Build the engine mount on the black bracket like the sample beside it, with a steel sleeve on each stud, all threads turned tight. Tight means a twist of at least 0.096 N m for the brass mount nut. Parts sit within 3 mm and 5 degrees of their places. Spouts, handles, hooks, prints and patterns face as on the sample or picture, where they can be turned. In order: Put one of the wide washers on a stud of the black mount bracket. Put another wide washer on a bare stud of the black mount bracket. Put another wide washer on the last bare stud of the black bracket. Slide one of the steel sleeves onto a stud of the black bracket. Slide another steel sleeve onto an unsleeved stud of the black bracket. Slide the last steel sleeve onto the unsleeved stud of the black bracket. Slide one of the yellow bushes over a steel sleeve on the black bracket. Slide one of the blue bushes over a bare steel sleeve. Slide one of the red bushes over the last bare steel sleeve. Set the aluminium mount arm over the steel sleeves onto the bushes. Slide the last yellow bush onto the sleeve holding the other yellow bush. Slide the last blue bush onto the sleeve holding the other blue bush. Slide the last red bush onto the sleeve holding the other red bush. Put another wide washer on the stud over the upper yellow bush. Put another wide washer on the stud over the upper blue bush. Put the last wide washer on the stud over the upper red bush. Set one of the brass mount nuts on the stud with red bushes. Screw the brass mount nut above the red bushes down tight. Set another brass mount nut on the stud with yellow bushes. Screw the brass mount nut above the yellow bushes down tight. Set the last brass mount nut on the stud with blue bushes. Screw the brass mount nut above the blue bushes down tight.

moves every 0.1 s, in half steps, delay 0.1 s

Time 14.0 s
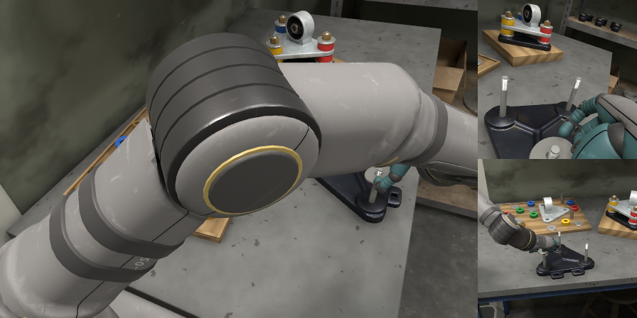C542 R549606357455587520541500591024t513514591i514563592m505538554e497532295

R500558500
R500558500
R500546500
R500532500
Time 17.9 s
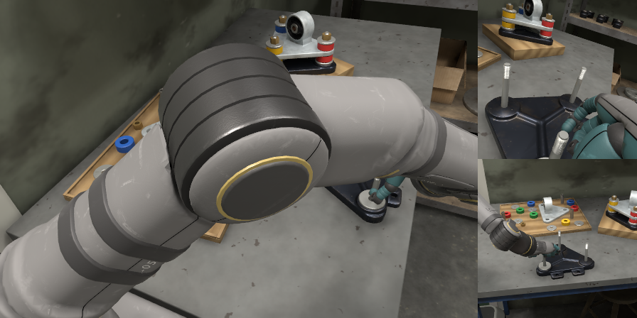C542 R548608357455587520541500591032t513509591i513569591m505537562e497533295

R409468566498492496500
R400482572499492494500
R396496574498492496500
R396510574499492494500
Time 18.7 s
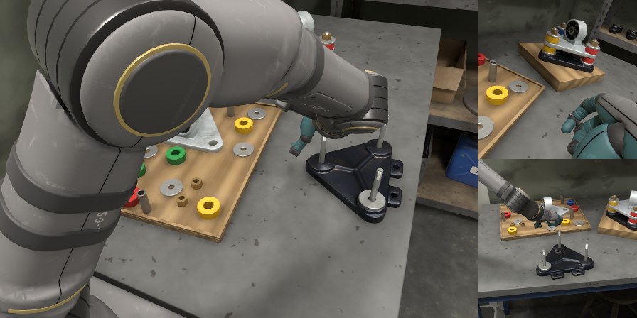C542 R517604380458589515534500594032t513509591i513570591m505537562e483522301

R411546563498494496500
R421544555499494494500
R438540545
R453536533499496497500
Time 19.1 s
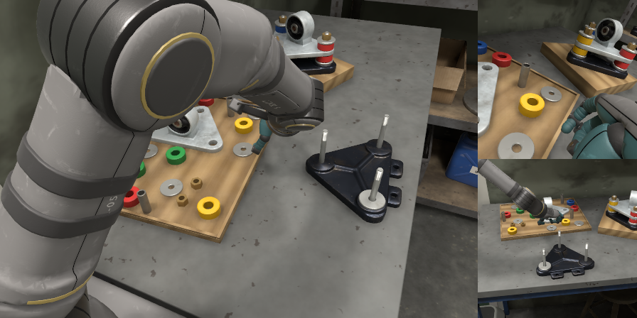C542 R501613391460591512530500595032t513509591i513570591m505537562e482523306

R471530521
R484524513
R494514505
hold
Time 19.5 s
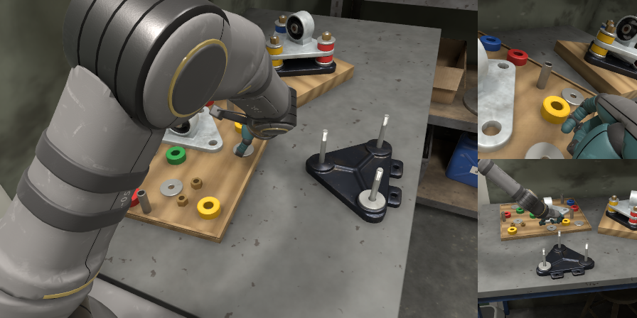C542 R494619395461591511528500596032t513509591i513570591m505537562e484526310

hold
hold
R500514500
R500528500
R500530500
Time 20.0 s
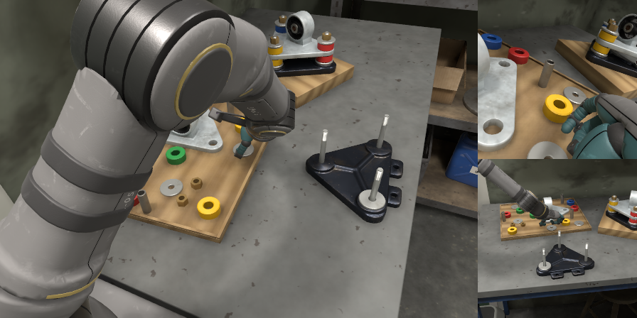C542 R494620396461591512528500596032t513509591i513570591m505537562e485526310

R503520499
hold
hold
hold
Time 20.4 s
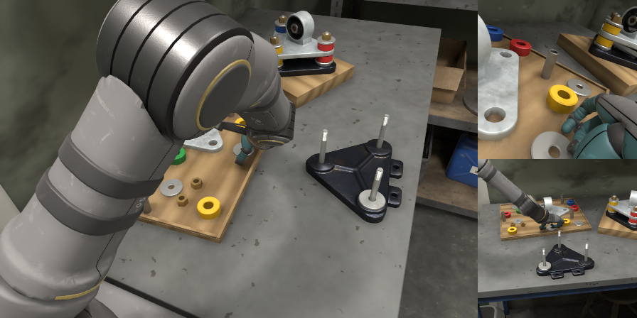C542 R494624395461591512528500596032t513509591i513570591m505537562e488529311

Rt499502499i500497500
Rt500504499i501495500
Rt500504499
Rt501505500i501495500
Rt500505500i500495500
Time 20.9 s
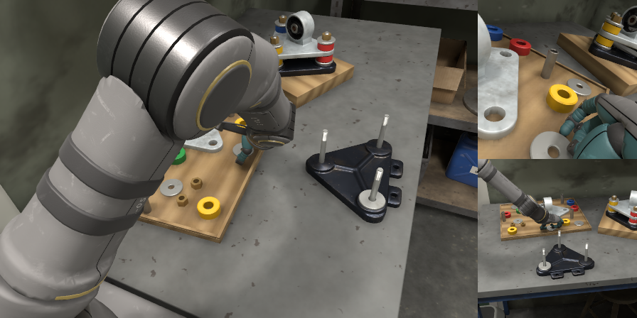C542 R494624395461591511528500596026t513512590i514565592m505537562e488529311

R500500500t500502500i499500500
R499502502i500497499
R499504502t500503499m500500498
R497506501i501495499m500500497
hold
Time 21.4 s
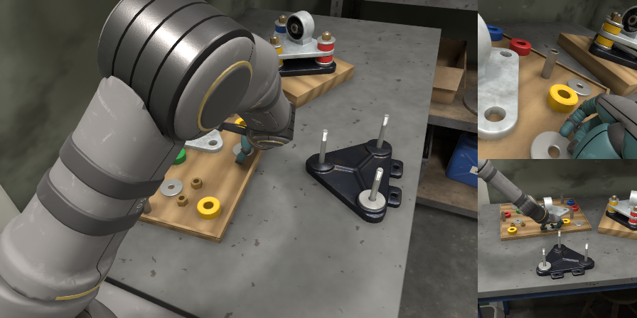C542 R494624396461591512528500596024t514514591i513564591m505537561e488529311

Rm500500497
hold
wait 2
R502496501
R503488502
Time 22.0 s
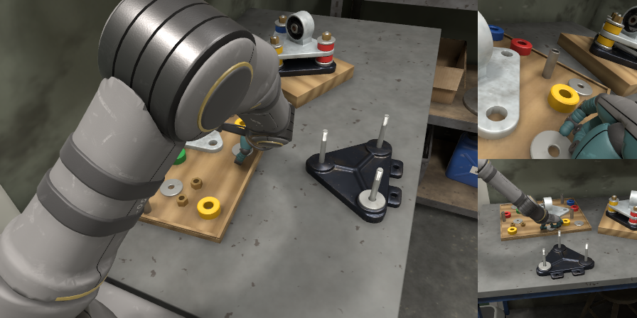C542 R494624395461591512528500596024t514514590i514564591m505537558e488529311

R512472501500502500500
R524458500500506500500t499505499i500494499m500500499
R548452497500514500500t500506499m500500498
R571452495500520500500t500504499i501496499m500500497
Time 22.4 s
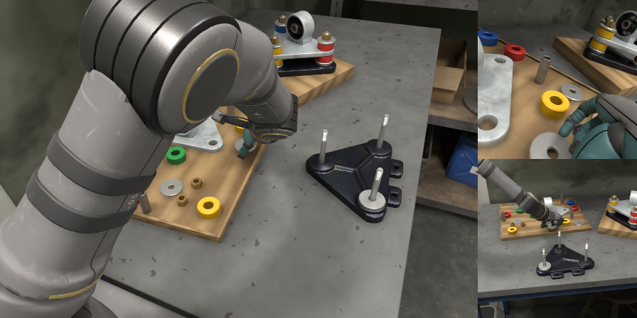C542 R496620396461591512530500595024t513514591i513563592m505537557e486527310

R595452492500526500500i501496499
R609448492500530500500
R617446492500532500500
R618448493500534500500
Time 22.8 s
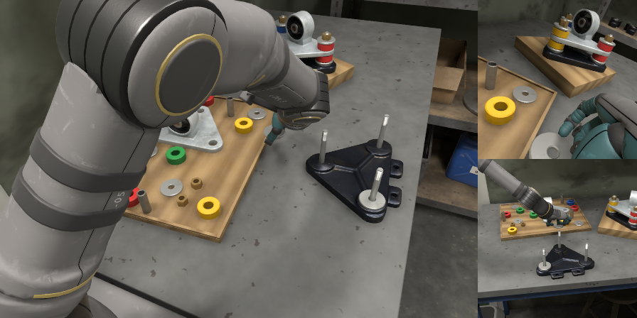C542 R513611395463591518545500589024t513514591i514564592m505537555e483525309

R618450493500534500500
R619452492500534500500
R621460493501534498500i500495498
R622470491501534498500t500505499i500494498m500501499
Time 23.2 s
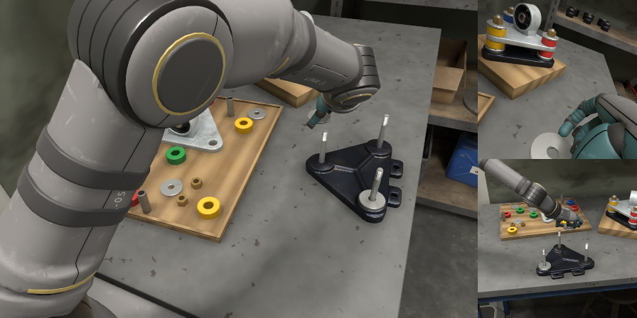C542 R533602394467591525562501578024t513514591i514564592m505537555e484526310

R617480492501534498500
R604486493500530500500t500506499i501493498
R585494495500524500500t500507498i501492497m500500499
R568504496498520499500t500508498i501491497
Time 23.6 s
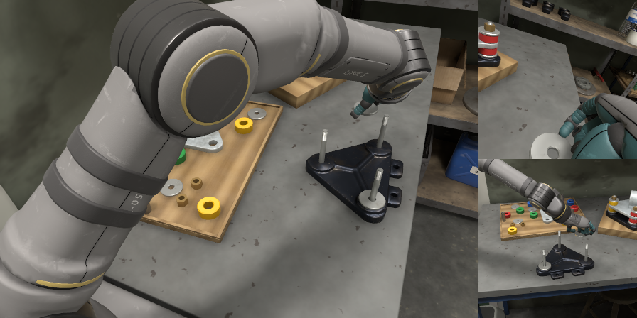C542 R553599393473591531576500565024t513514591i513563592m505538554e488531314

R546512497t500507498i501492497
R526514498501508498500t500505499i501494499
R510510500t500503499i501496499
R503506499m500500501
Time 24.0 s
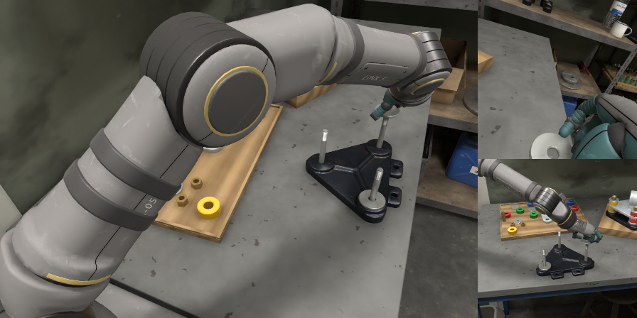C542 R561601392476591533581500559024t513514591i513563592m505538553e491536316

hold
R500500500
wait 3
R500502500
R500504500
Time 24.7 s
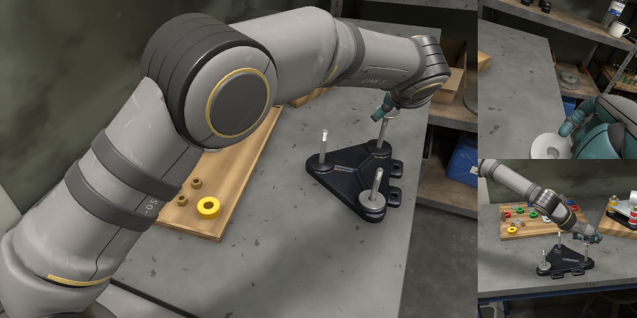C542 R562601392476591533581500559024t513514591i514564592m505538554e492536316

R500508500
R500508500
R500508500
R500508500
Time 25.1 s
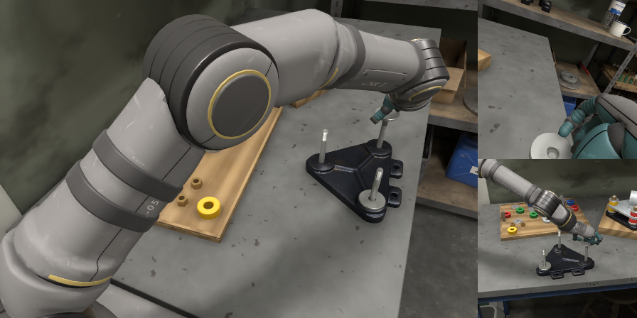C542 R562602392476591533581500559024t513514591i514564592m505538554e492537316

R500510500
R500514500
R500522500
R500532500
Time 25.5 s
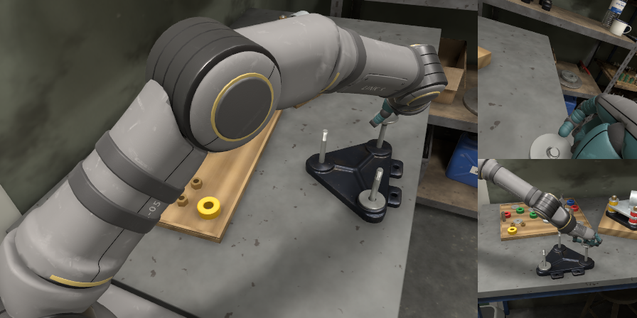C542 R562604392476591533581500559024t513514591i514564592m505538554e492537316

R500544500
R500552500
R500558500
R500556500
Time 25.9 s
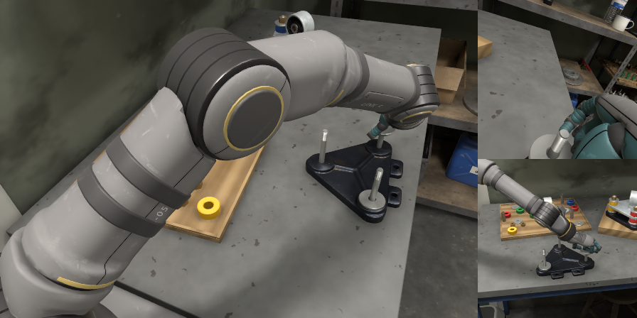C542 R562612392476591533581500559024t513514591i514564592m505538554e494540317

R500546500
R500532500
R500518500
R500510500
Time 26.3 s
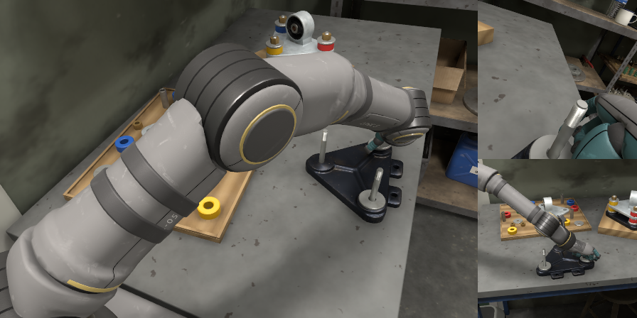C542 R562620392476591533581500559024t513514591i514563592m505538554e497543317

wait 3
Rt500502499i500498499
R500498500t500500501i500499500
Rt500499500i500501500
Rt498498500i500502500
Rt499497500i500503500
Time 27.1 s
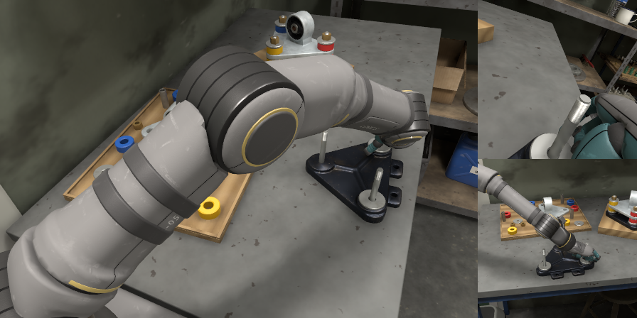C542 R562621392476591533581500559024t513514591i514564592m505538554e498544317

Rt500495501i499506500m500499503
Rt500496500m500499506
Rm500499506
R502498501t500499500m500500505
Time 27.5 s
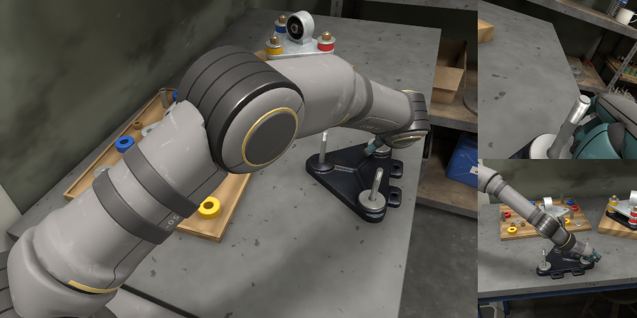C542 R562621392476591533581500559031t513510592i513569592m505537557e498544317

R500492500m500500503
R500482500
R500466500m500500501
R499448502
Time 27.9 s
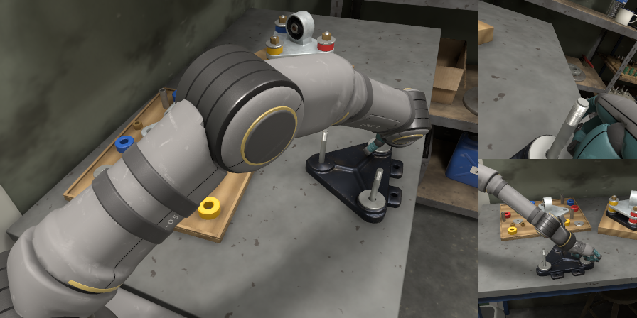C542 R562620392476591533581500559032t512509591i513570592m505536562e497543317

R496428502
R488418507
R461430522500504500500
R430454542500508500500
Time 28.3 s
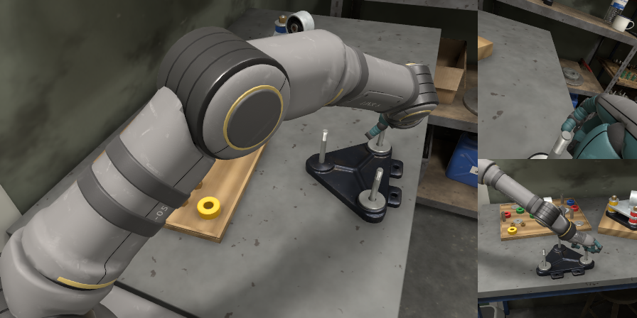C542 R561609393476591533581500559032t512509591i513570592m505536562e494538317

R406488557500512500500
R395510562500514500500
R392526562500514500500
R391530564500514500500
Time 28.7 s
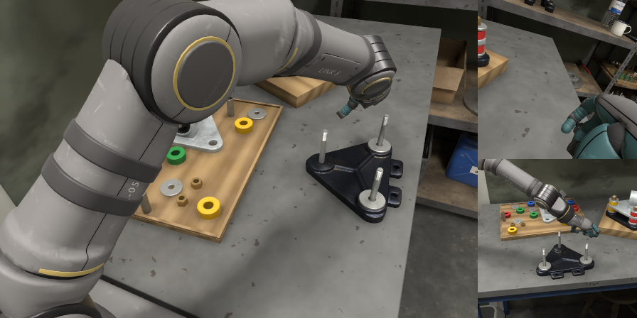C542 R547604401478591535584500554032t512509591i513570592m505536562e484531320

R391530564499514502500
R393530565499514502500
R391530564498514499500
R394530563498514499500
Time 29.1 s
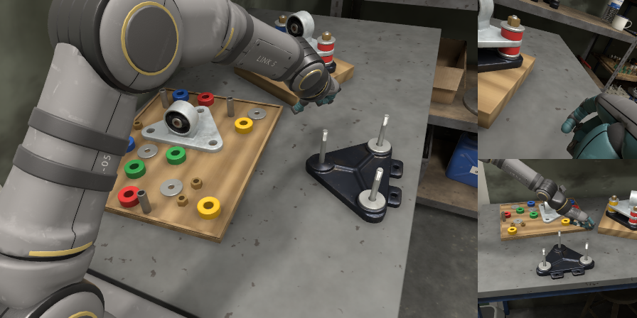C542 R528609412481591536589500546032t512509591i513570592m505536562e471530328

R400528558500512500500
R411524553500510500500
R427524543500508500500
R443526534500508500500
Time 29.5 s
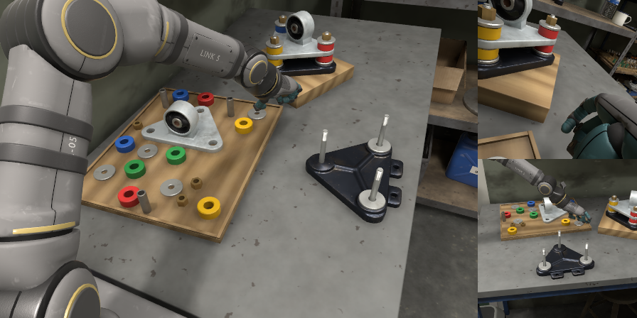C542 R511614422484591537592500539032t512509591i513570592m505536562e454535337

R464524521
R480522511
R492514504
R499506502
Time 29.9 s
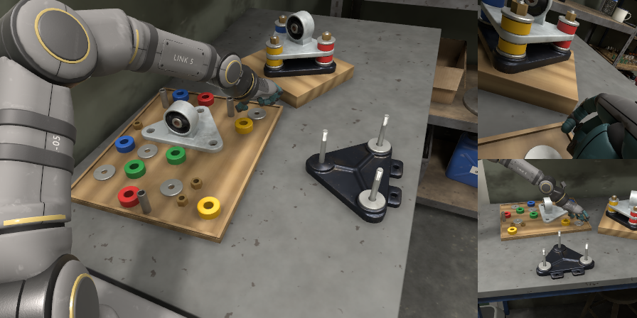C542 R503619427485591538593500536032t512509591i513570592m505536562e446540341

hold
hold
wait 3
R504498498
hold
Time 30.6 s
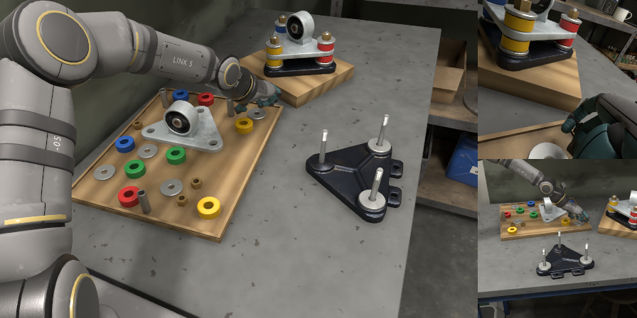C542 R502620427485591538593500536032t512509591i513570592m505536562e446540341

hold
hold
R500516500
R498530499
R498532499
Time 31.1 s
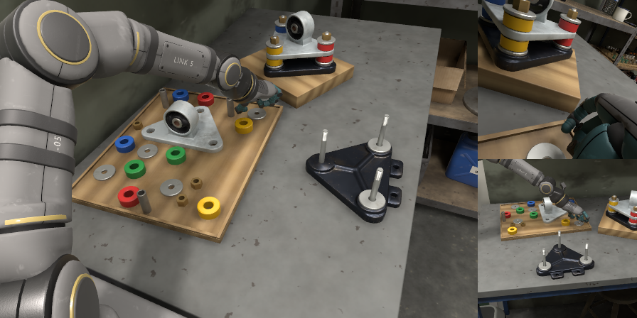C542 R503620427485591538593500536032t512509591i513570592m505536562e446540341

R498518499
hold
hold
hold
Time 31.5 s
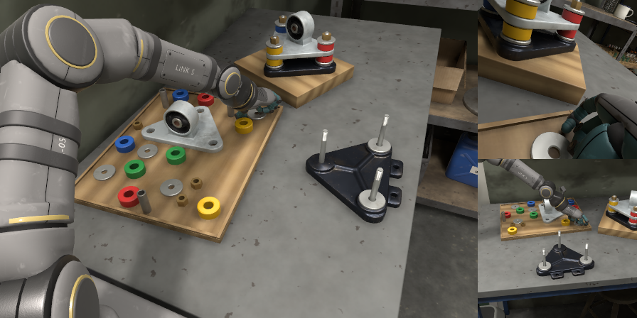C542 R502624427485591538593500536032t513509591i513570592m505536562e447542342

hold
Rt500502499i500497499
Rt501504499i501495499
hold
Rt501505500i501495500
Rt500505500i500495500
Rt500504500
